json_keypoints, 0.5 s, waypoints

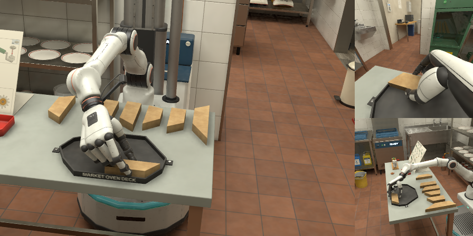R 899 44 37, 14 59 -79, 99 -8 12, 30, tips 22 31 176, 20 102 178, 9 64 89, -14 61 79, -31 59 73. Base. Camera 1934 143 730, -89 2 -46, -1 100 7
{"arm": {"points": [882.0, -26.8, 132.2, 874.4, 46.2, 33.9, 924.2, 42.3, 40.1], "thumb": [21.7, 31.1, 176.4], "index": [20.2, 101.8, 178.0], "middle": [9.1, 63.8, 89.1], "ring": [-14.1, 60.9, 79.4], "little": [-30.9, 59.1, 72.6]}, "base": [0.0, 0.0, 0.000]}

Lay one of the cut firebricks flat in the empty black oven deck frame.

{"arm": {"points": [882.0, -26.5, 130.1, 873.5, 46.5, 31.7, 925.2, 42.5, 38.1], "thumb": [22.1, 29.5, 176.3], "index": [20.3, 103.7, 178.1], "middle": [9.1, 63.6, 89.5], "ring": [-14.2, 60.6, 79.4], "little": [-30.1, 58.9, 73.2]}, "base": [0.0, 0.1, 0.000]}
